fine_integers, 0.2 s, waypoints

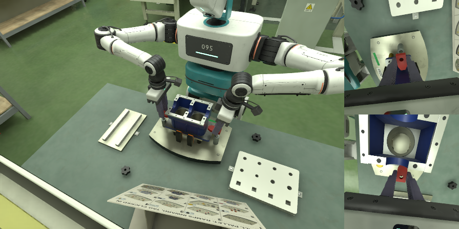R 366 -108 148, 0 0 -100, 100 10 0, 28. L 343 145 151, 2 -21 -98, 100 9 0, 28. Base. Camera 818 277 796, -53 -39 -75, -51 85 -8
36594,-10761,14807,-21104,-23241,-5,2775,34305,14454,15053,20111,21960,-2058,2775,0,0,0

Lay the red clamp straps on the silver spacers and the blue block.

36546,-10800,13944,-21084,-23245,19,1765,34268,14507,14191,20031,22034,-2060,0,-5,2,-2
